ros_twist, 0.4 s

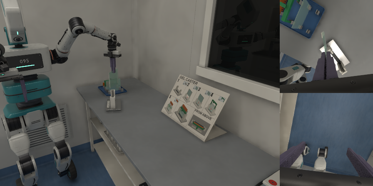R 417 -141 267, 0 0 -100, 0 -100 0, 128. L 204 585 248, 0 1 -100, 88 48 0, 2. Base. Camera 1503 -195 685, -72 58 -38, 63 78 0

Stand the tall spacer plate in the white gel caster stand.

right_twist: {linear: {x: 0.000, y: 0.000, z: 0.000}, angular: {x: 0.00, y: 0.00, z: 0.00}}
right_gripper: {position: 0.128}
left_twist: {linear: {x: 0.168, y: -0.123, z: -0.016}, angular: {x: 0.00, y: -0.01, z: 0.97}}
left_gripper: {position: 0.000}
cmd_vel: {linear: {x: 0.000, y: 0.000}, angular: {z: 0.000}}
